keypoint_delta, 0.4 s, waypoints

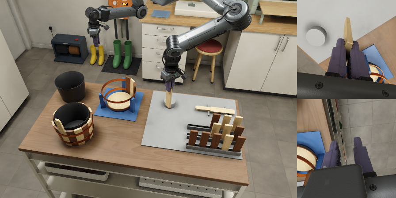R -341 875 1445, 0 100 0, 9 0 100, 25. L 120 870 988, 0 100 0, -83 0 -56, 10. Base. Camera 1155, 1 69 72, 100 -1 0

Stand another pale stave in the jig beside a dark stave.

R500500500500499499500500499 L378475580499499515500499488 B500500500
